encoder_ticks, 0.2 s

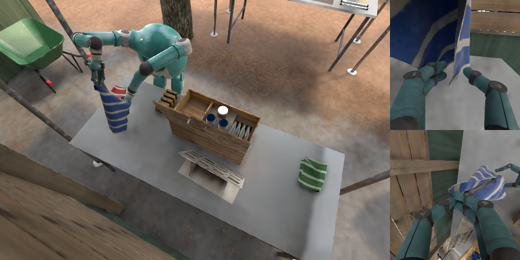R joints 130 66 -68 98 83 -91 -119, 586 -156 464, 62 0 -78, -78 0 -62, 0, tips 0 -7 146, 12 5 147, -12 4 147. L joints 124 -8 -131 78 -148 82 56, 571 -160 113, 98 -10 -17, -10 -100 0, 31, tips 0 24 146, 12 -23 147, -12 -24 146. Torso joints 424. Base. Camera 1249 650 1382, -47 -15 -87, -25 97 -3
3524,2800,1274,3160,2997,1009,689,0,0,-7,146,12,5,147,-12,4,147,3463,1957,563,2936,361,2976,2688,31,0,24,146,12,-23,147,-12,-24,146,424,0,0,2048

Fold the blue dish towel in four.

3524,2800,1274,3160,2997,1009,689,0,0,10,137,12,-8,140,-12,-9,140,3468,1961,566,2930,362,2967,2681,22,0,19,146,12,-17,147,-12,-19,146,424,0,0,2048
